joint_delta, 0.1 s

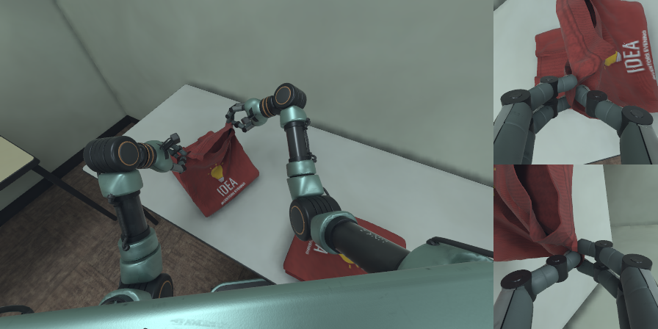R joints 34 -10 82 34 -86 -38, 659 -8 231, 37 69 -62, 48 43 76, 0, tips 0 -4 141, 12 8 145, -12 7 144. L joints 9 -5 129 13 -104 31, 515 159 228, 55 -29 -78, -79 -48 -37, 0, tips 0 6 142, 12 -7 144, -12 -7 145. Torso joints 718. Base. Head -6 54. Camera 129 -5 709, 58 -6 -82, -10 -100 0

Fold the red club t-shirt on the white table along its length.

R497501506501498501500t500521487i500482491m500482491 L498496504496498497500t500478486i500517491m500519490 B529523500
